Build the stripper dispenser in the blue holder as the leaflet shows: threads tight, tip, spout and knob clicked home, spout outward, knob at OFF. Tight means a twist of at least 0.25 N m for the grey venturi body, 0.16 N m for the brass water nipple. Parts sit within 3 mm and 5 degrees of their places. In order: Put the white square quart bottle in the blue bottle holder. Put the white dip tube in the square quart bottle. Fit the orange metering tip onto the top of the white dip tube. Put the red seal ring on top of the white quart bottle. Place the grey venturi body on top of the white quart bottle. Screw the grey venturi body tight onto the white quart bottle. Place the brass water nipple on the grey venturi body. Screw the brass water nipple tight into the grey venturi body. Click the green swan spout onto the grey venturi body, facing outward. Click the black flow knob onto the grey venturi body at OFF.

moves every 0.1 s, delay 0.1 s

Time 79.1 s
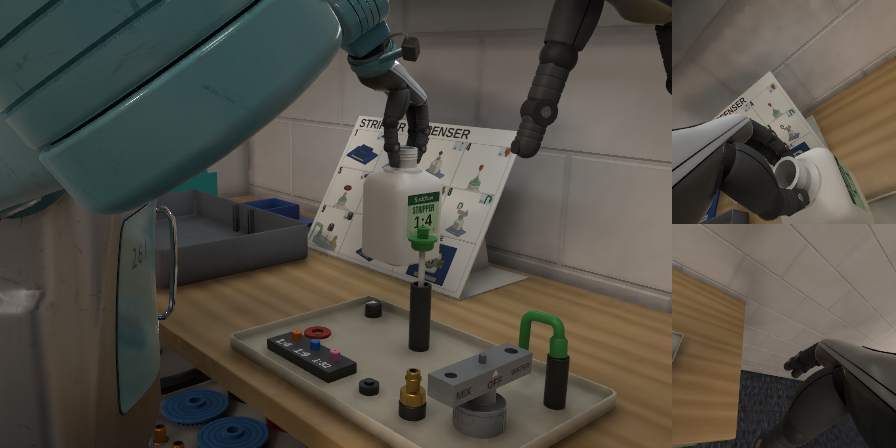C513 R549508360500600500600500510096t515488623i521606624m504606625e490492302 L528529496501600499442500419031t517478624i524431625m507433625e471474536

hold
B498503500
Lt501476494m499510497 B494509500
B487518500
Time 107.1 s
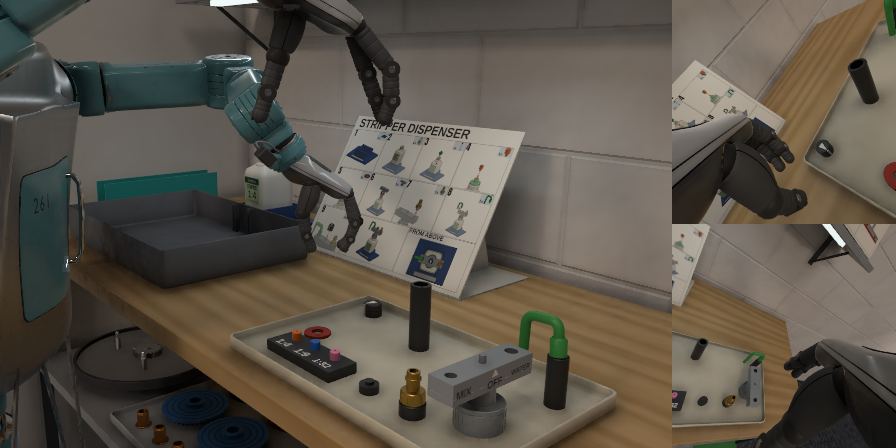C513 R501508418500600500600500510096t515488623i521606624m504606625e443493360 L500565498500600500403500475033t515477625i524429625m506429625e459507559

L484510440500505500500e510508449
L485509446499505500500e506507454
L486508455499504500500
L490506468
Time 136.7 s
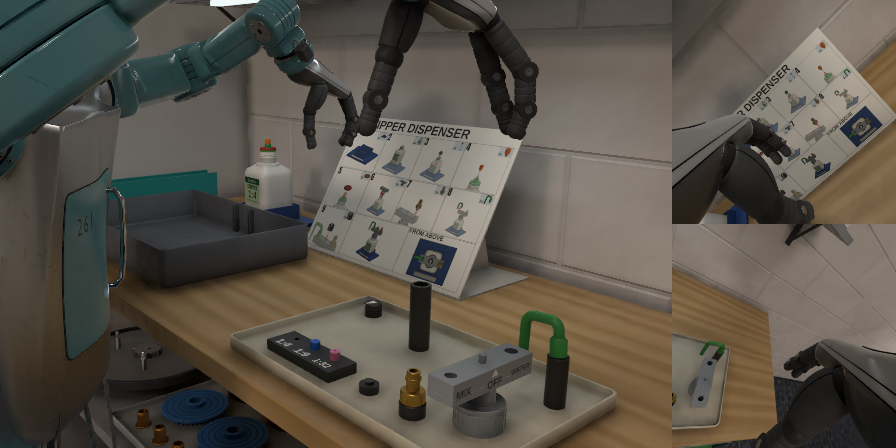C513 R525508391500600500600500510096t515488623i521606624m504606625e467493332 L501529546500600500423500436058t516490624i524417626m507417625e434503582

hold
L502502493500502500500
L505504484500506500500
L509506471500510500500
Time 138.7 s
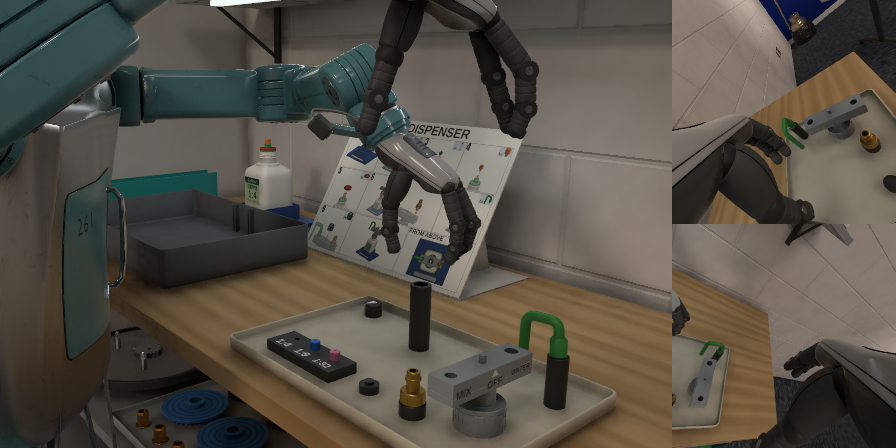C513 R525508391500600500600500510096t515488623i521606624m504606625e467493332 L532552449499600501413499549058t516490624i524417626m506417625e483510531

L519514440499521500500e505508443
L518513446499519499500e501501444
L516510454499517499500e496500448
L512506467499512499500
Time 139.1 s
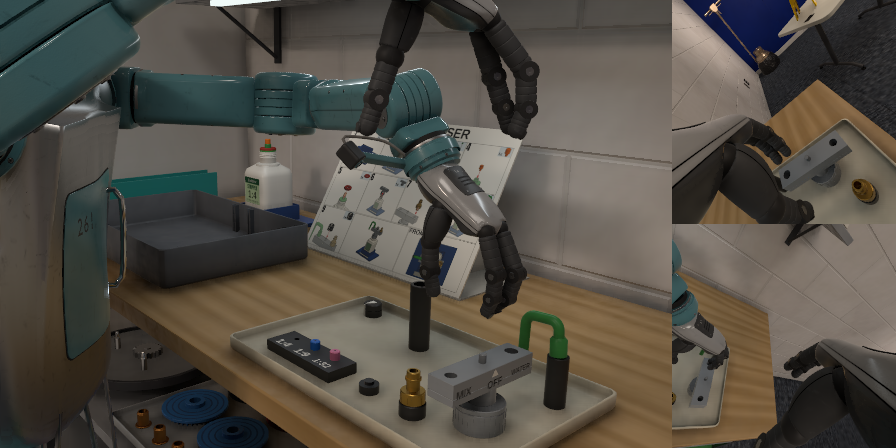C513 R525508390500600500600500510096t515488623i521606624m504606625e467493332 L539557425499600501430499572058t516490624i524417626m506417625e486512506

L508504479499507499500
L505502491499503499500
hold
hold
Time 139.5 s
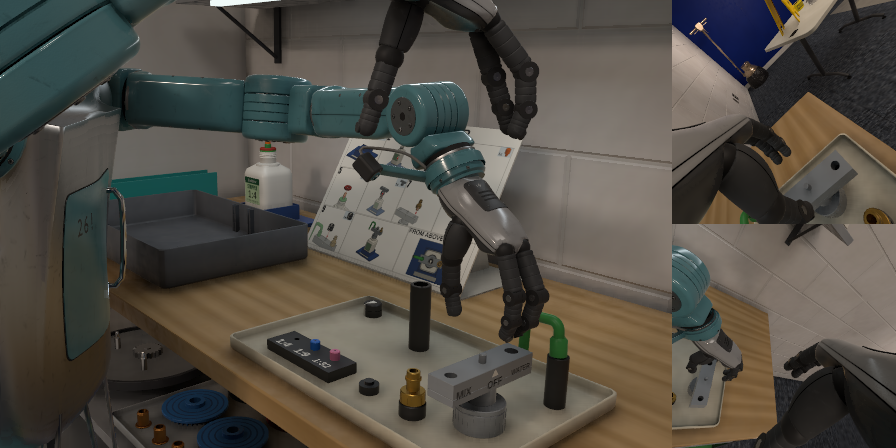C513 R525508391500600500600500510096t515488623i521606624m504606625e467493332 L542559417500600500438500578058t516490624i524417626m506417625e484513493

hold
hold
L501506500t500497500i500502500m500503500
L501513500t500496500i500501500m500502500
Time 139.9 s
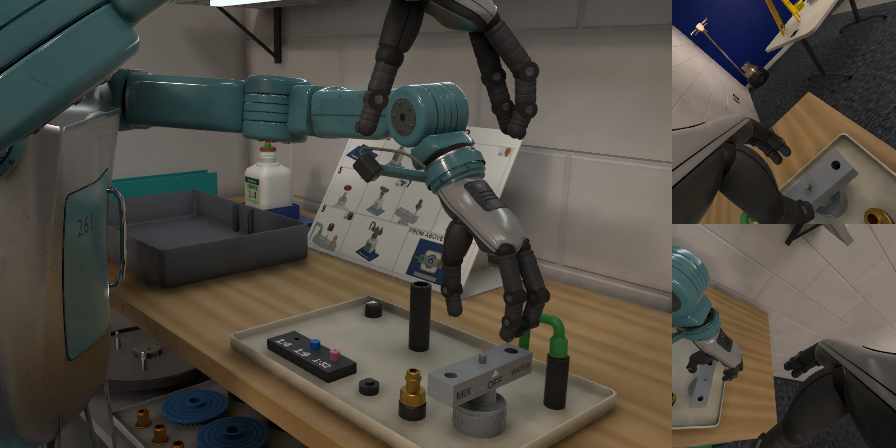C513 R525508391500600500600500510096t515488623i521606624m504606625e467493332 L542559417500600500437500578058t516490624i524417626m506417625e484513493

L501522500t500488499i500505499m500505499
L501527500t500498500i500501500m500501500
L501526500t500491499i500506499m500506499
L500521500501500499500t499503501i500500501m500500501
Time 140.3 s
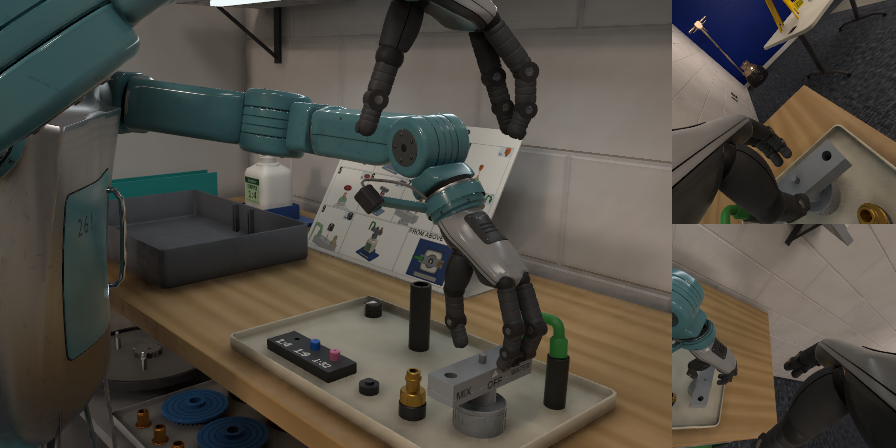C513 R525508391500600500600500510096t515488623i521606624m504606625e467493332 L543570417500600500437500578046t516482624i524421625m506422625e483519492

L500514500
L500508500i500498500
Lt500502500m500499500
hold
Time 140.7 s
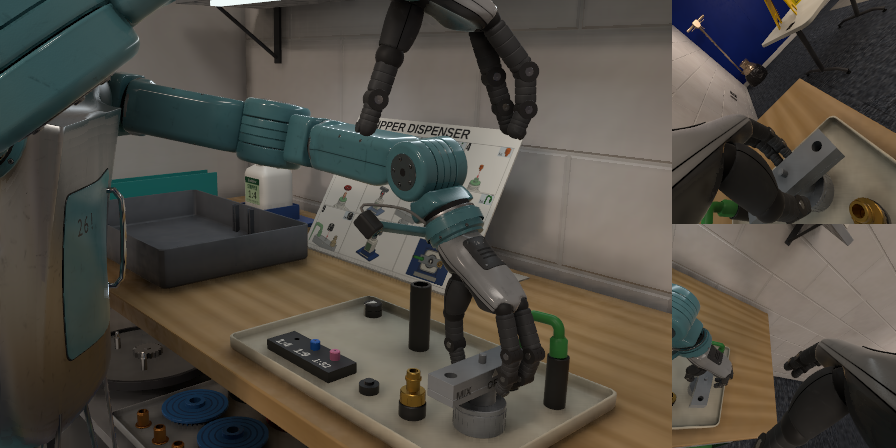C513 R525508391500600500600500510096t515488623i521606624m504606625e467493332 L543574417500600501437500578049t515485625i524421625m506421626e483521491

L500500500
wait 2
Lt500495500i500505500m500505500
hold
Lt500495500i500505500m500505500
Lt500495500i500504500m500505500
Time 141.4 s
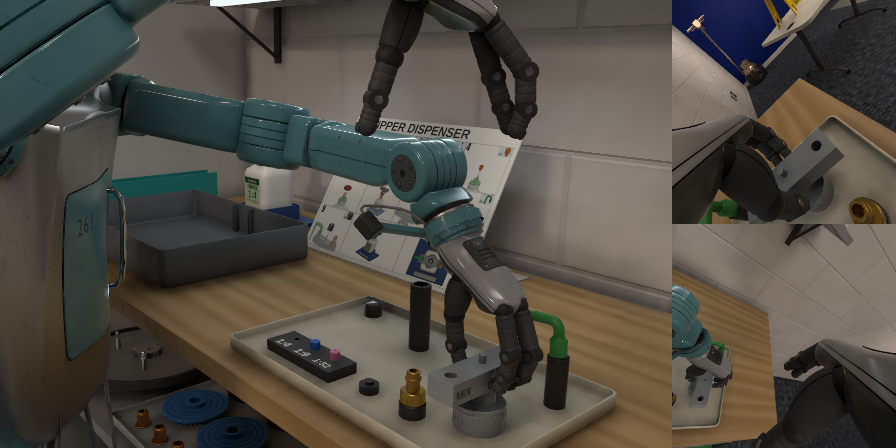C513 R525508391500600500600500510096t515488623i521606624m504606625e467493332 L543574417500600501437500578042t515482625i524425625m506425625e482522491

Lt500496500i500504500m500505500
Lt500495500i500504500m500505500
Lt500495500i500504500m500505500
Lt500500499i500504500m500501500
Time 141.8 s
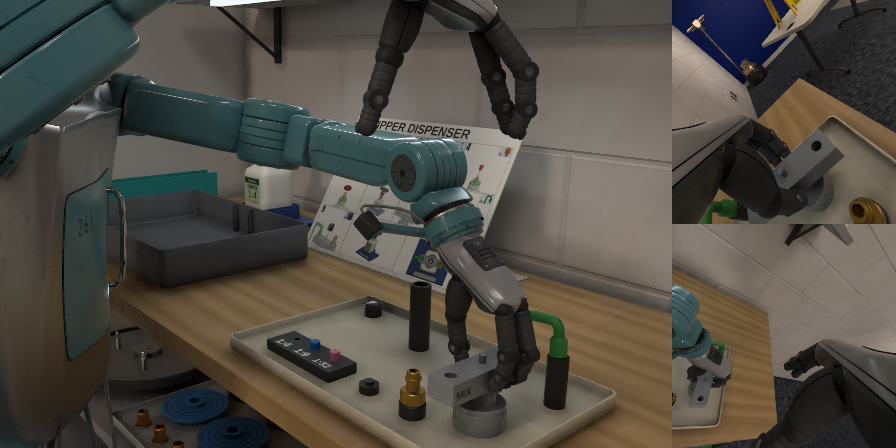C513 R525508391500600500600500510096t515488623i521606624m504606625e467493332 L543574417500600501437500578032t515477625i524430625m506431626e482522491

Lt500498499i500499500m500502499
Lt501488497i500503499m500505498
L500499500t502478495i499507498m499509497
L500497500t502474492i499512497m499512495
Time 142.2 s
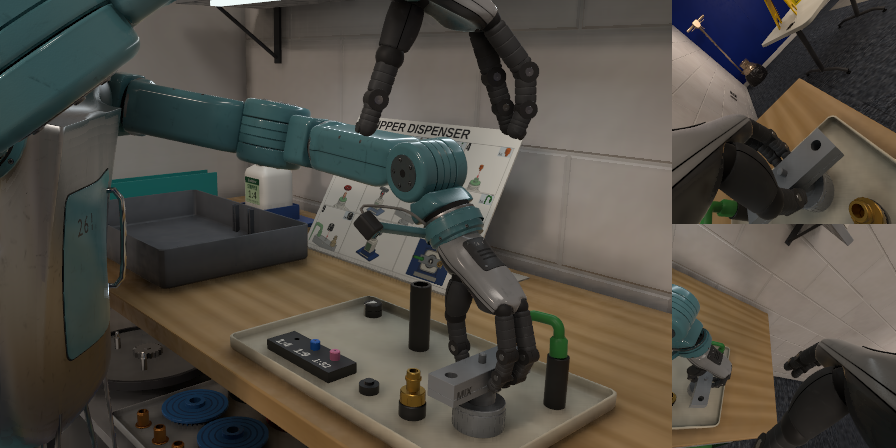C513 R525508391500600500600500510096t515488623i521606624m504606625e467493332 L543574417500600501437500578030t515476624i524431625m507431625e482522491

L500492500t502476493m499513495
L500488500
L500487500
L500489500
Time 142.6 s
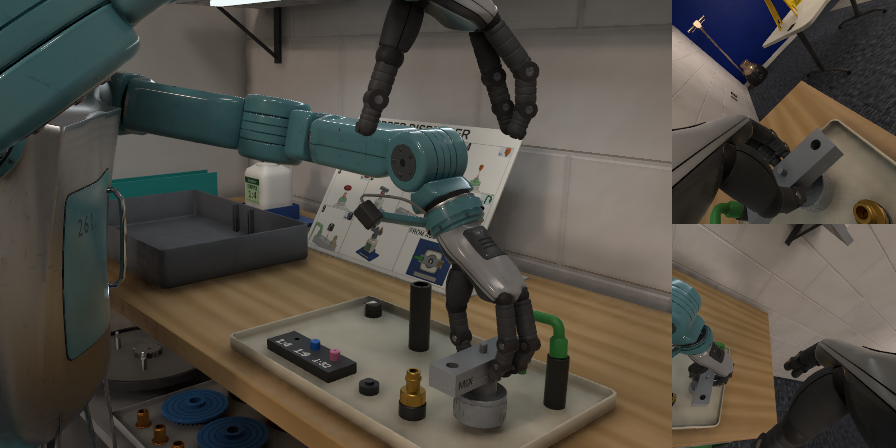C513 R525508391500600500600500510096t515488623i521606624m504606625e467493332 L543570417500600501437500578028t515475624i524431625m506432625e483520492

L500492500
hold
hold
hold
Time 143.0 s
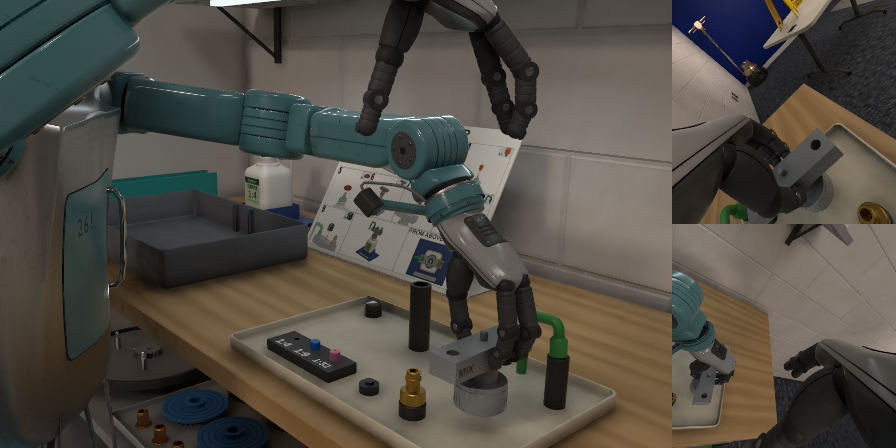C513 R525508391500600500600500510096t515488623i521606624m504606625e467493332 L543568417500600501437500578028t515475624i524431625m506432625e483519492

L499494504
L498487509e504491514
L496478518e506486526
L494472526e506485535
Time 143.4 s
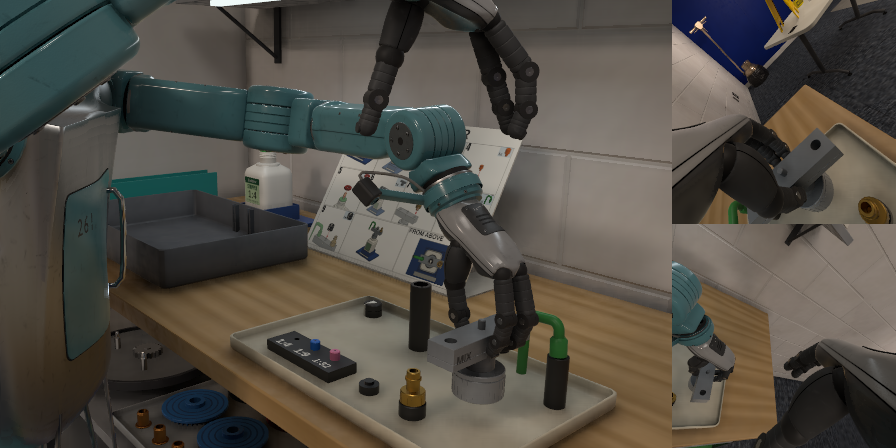C513 R525508391500600500600500510096t515488623i521606624m504606625e467493332 L542564419501600501437500578028t515475624i524431625m506432625e484517495

L491469537e505485546
L489469547e502486553
L487474554e497489558
L486479558e491492560
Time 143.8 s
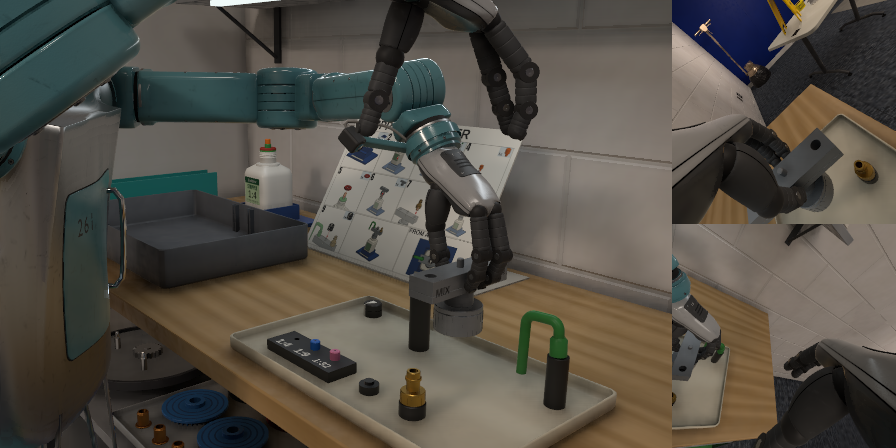C513 R525508391500600500600500510096t515488623i521606624m504606625e467493332 L538552436501600500437500578028t515475624i524431625m506432625e486511513

L486483560e487494558
L486485561e483496555
L486487561e478498553
L486489560e475498550
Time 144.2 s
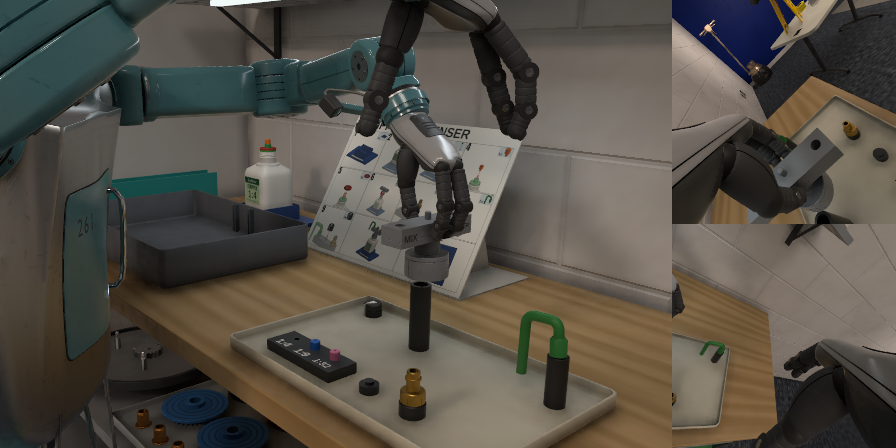C513 R525508391500600500600500510096t515488623i521606624m504606625e467493332 L532545461501600500437501578028t515475624i524431625m506432625e481508538

L487491555t501476493m500512496
L489493547
L492495533
L495497521
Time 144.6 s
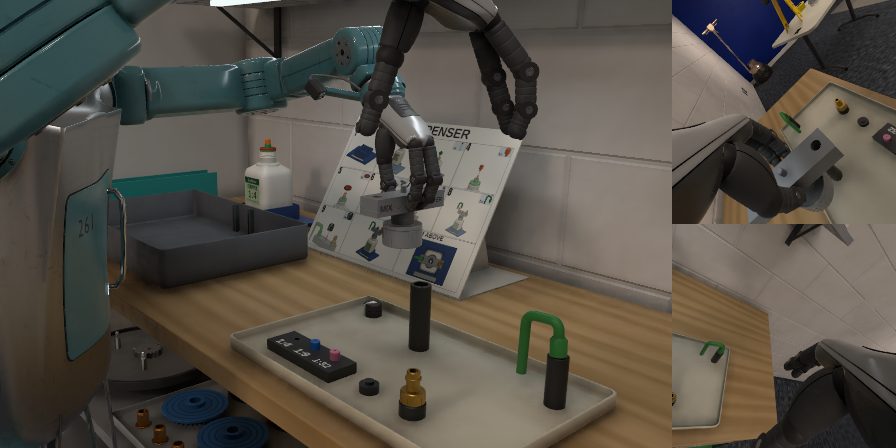C513 R525508391500600500600500510096t515488623i521606624m504606625e467493332 L527541482501600500437501578028t515475624i524431625m506431625e470508556

L498498511500500501500
hold
hold
hold
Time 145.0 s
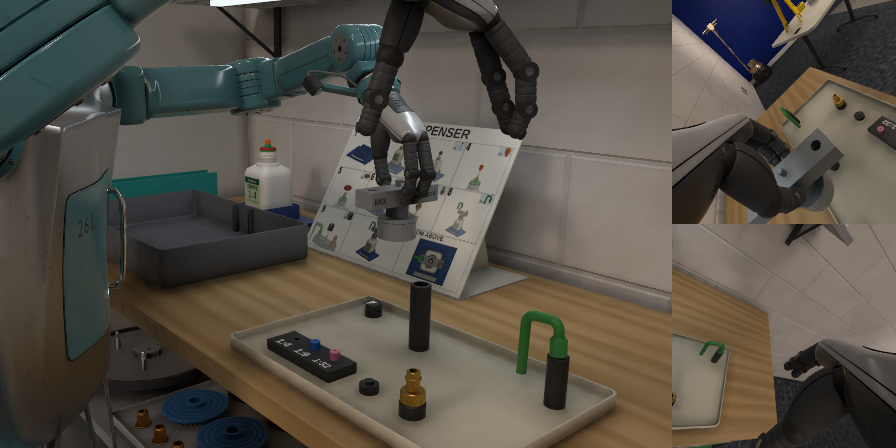C513 R525508391500600500600500510096t515488623i521606624m504606625e467493332 L526541486500600500437500578028t515475624i524431625m506431625e467508560

B499501500
L500500500 B495507500
B488517500
B480529500
B473539501
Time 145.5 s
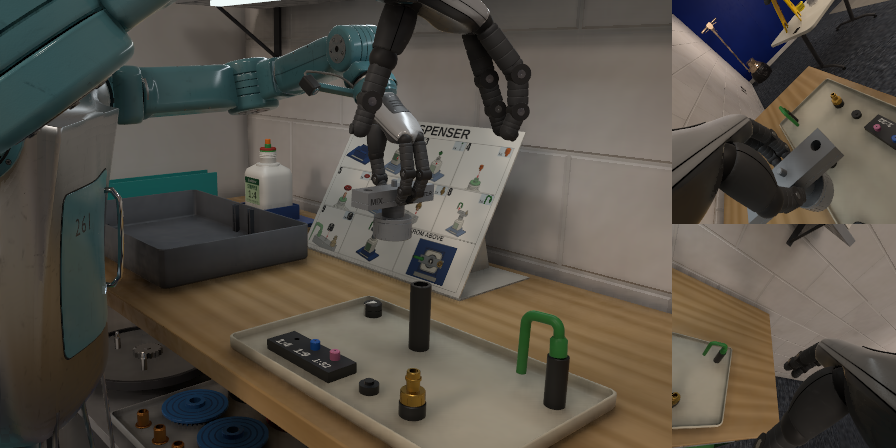C513 R522508395500600500600500510096t515488623i521606624m504606625e461493339 L522541490500600501437500578028t515475624i524431625m506431625e462508566

B469545501
B467547501
B468545500
B472540500
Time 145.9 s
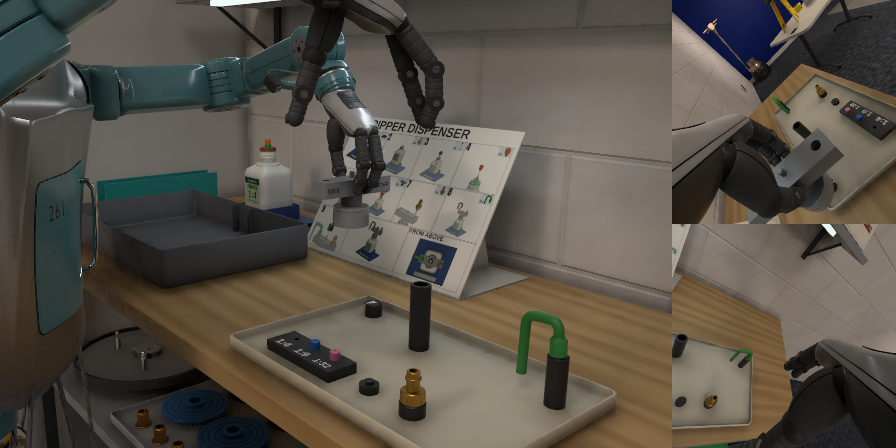C513 R508508412500600500599500510096t515488623i521606624m504606625e450493353 L508541507500600500437500578028t515475624i524431625m506431625e449508581

B477533500
B484523500
B492511500
hold
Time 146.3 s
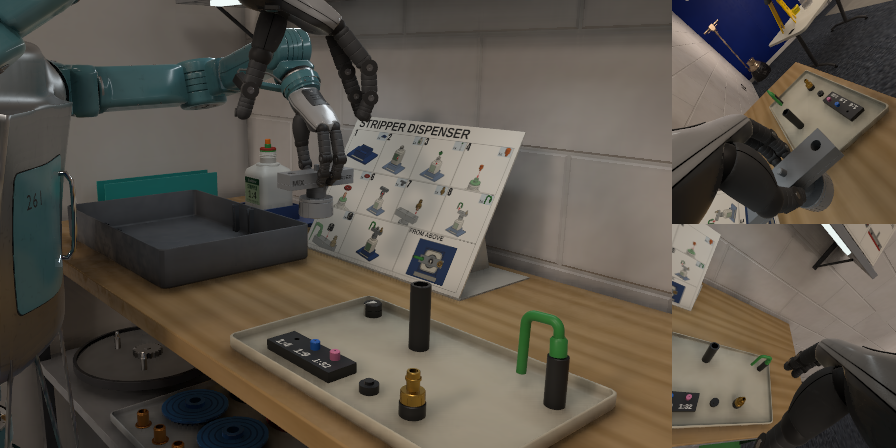C513 R495508427500600500599500510096t515488623i521606624m504606625e437493368 L495541522501600500437500578028t515475624i524431625m506431625e436508596

hold
hold
hold
hold
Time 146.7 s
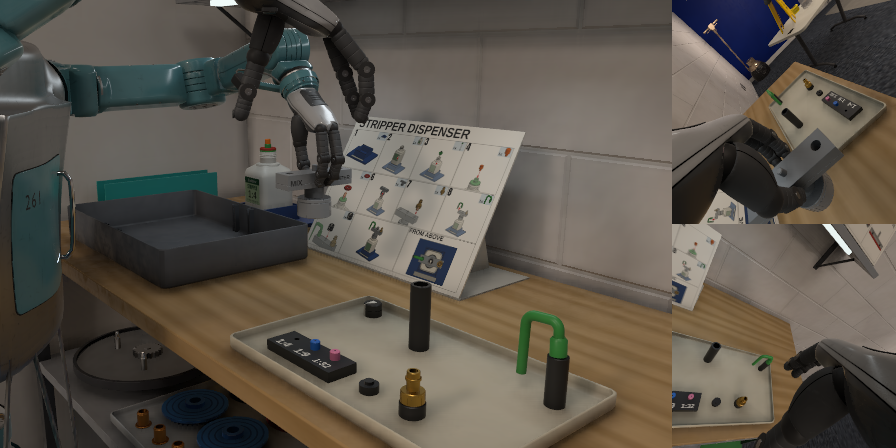C513 R495508426500600500599500510096t515488623i521606624m504606625e437493367 L496541521500600500437500578028t515475624i524431625m506431625e437508595

hold
L499499506500497500500
L496497515500494500500
L493495526500489500500
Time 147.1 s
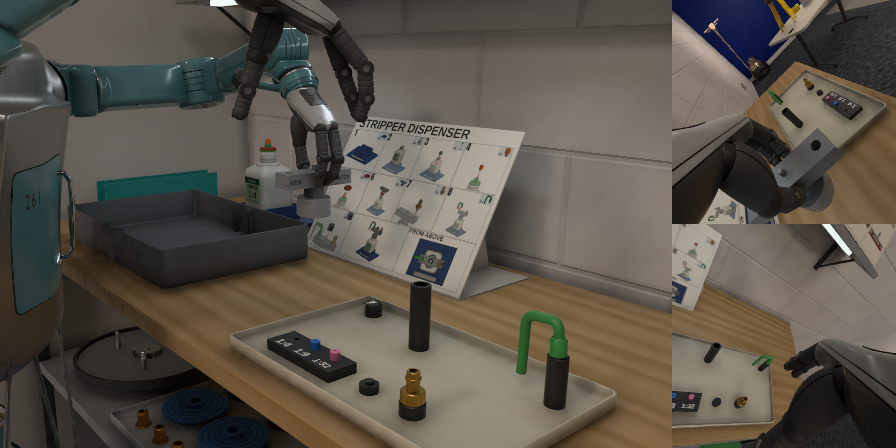C513 R495508426500600500599500510096t515488623i521606624m504606625e437493367 L496541522500600500436500577028t515475624i524431625m506431625e436508596

L492493535500484500500
L490492545500480500500
L488491552500477500500
L486490556500475500500
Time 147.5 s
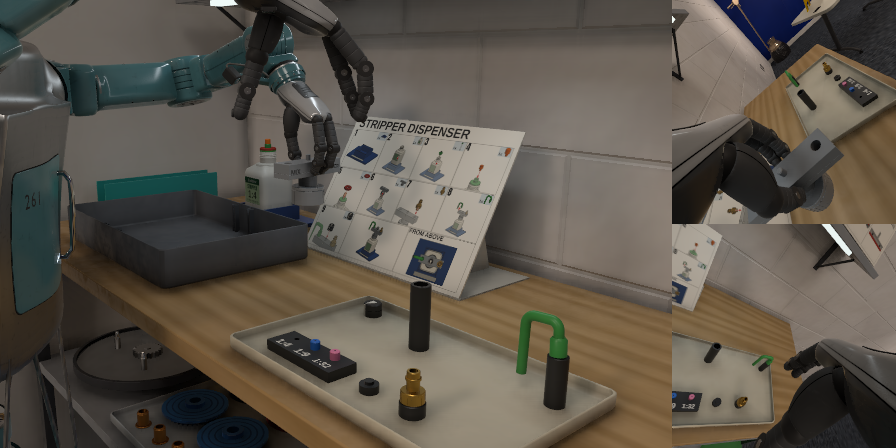C513 R495508426500600500599500510096t515488623i521606624m504606625e437493367 L491538540500600500418500558028t515475624i524431625m506431625e423507608

L486490557500474501500e462493522
L486490557500474501500
L486490557500475500500
L487490558501475500500
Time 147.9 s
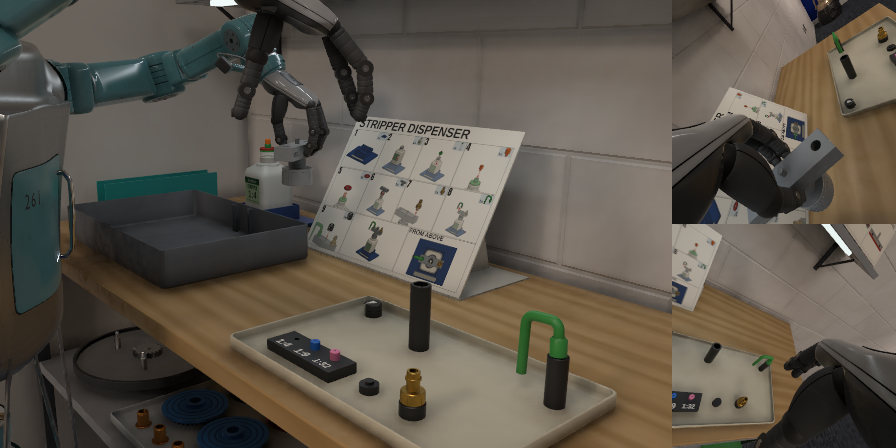C513 R495508426500600500599500510096t515488623i521606624m504606625e437493367 L486534561500600499404500528028t515475624i524431625m506431625e410506614

L487489558501474501500
L487489557500474501500
L486490557500474500500
L486490557501475500500t503476493i498512497
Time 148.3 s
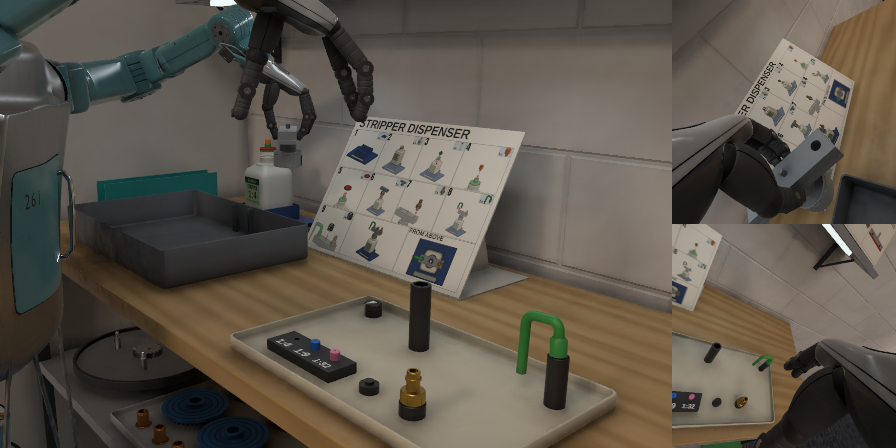C513 R495508426500600500599500510096t515488623i521606624m504606625e437493367 L480529588500600499401500486028t515475624i524431625m507431625e394506619

L487490558501475500500
L487490557501474501500
L486490557501474501500
L486491557501474500500
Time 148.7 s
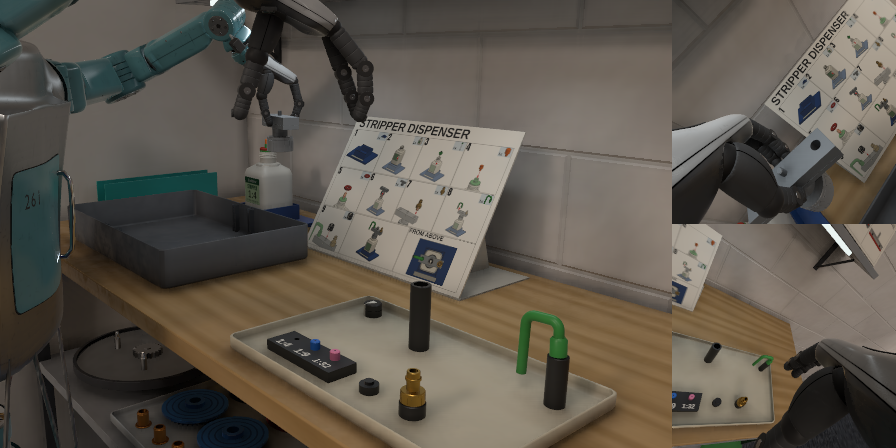C513 R495508426500600500599500510096t515488623i521606624m504606625e437493367 L474525612500600500413500450028t515475624i523431625m506431625e388506620

L487491557501475500500
L488493553502477499500
L489495547503479498500
L490497540505481497500
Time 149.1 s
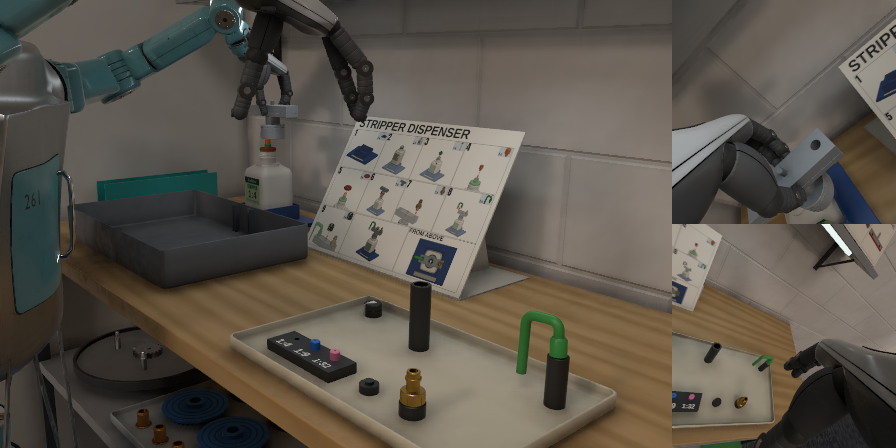C513 R495508426500600500599500510096t515488623i521606624m504606625e437493367 L468522636501600501436501423028t515475624i523431625m506431625e386506621

L492499533506484496500
L494500524505489497500
L496501517504492499500
L498501509
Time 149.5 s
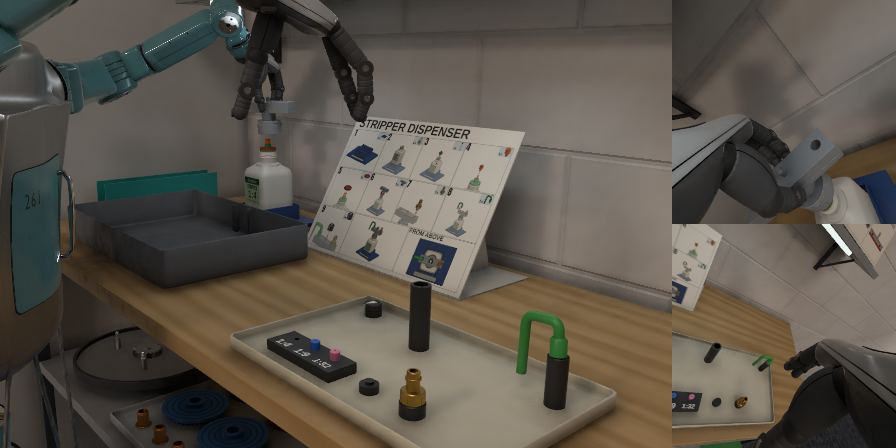C513 R495508426500600500599500510096t515488623i521606624m504606625e437493367 L465521649504600508454509412028t515475624i523431625m506431625e385506621

L500500503
hold
hold
hold
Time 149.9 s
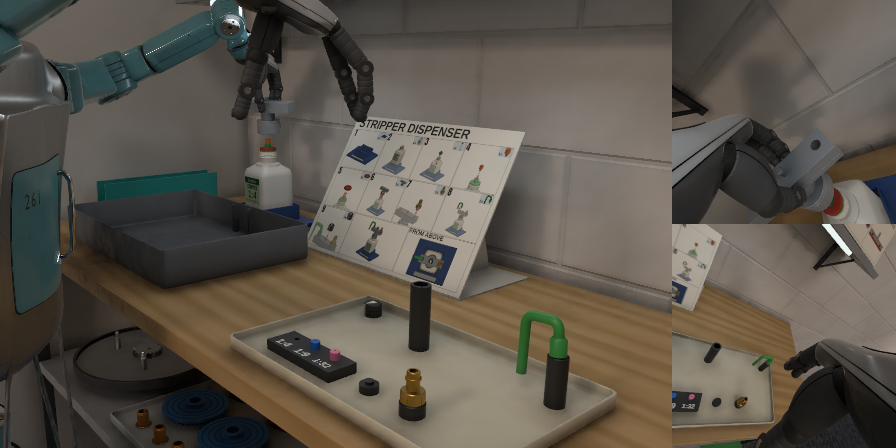C513 R495508426500600500599500510096t515488623i521606624m504606625e437493367 L464521650504599509456510411028t515475624i523431625m506431625e385506621

hold
hold
L500500499
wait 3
L500500499
L500501499
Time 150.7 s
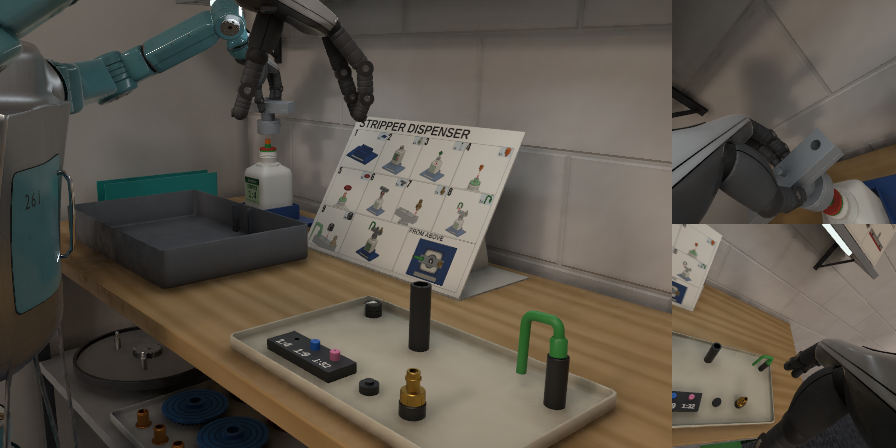C513 R495508426500600500599500510096t515488623i521606624m504606625e437493367 L464522650504599509456510411028t515475624i523431625m506431625e385506621

L499502499499500500500
L499502499
L499503499498500501500
L499504500498500502500
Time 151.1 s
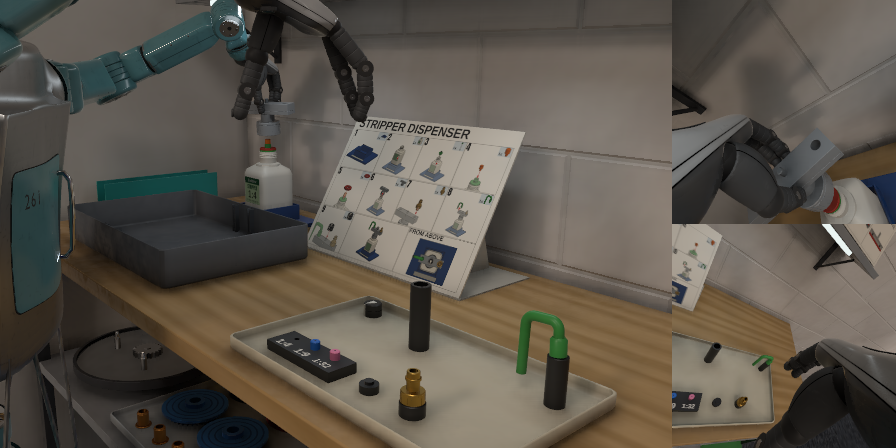C513 R495508426500600500599500510096t515488623i521606624m504606625e437493367 L464523650503600508456508411028t515475624i523431625m506431625e384507621

L501507502496501502500
L502509504495501502500
L501513504496500502500
L501516502497500502500
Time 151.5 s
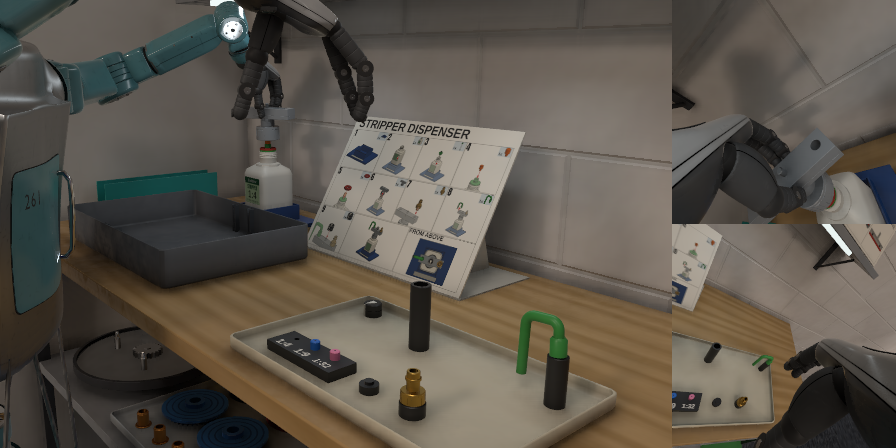C513 R495508426500600500599500510096t515488623i521606624m504606625e437493367 L464527651500600502455502411028t515475624i523431625m506431625e385507621

L501517501t501476493
L500516500
L499513500
L499510500
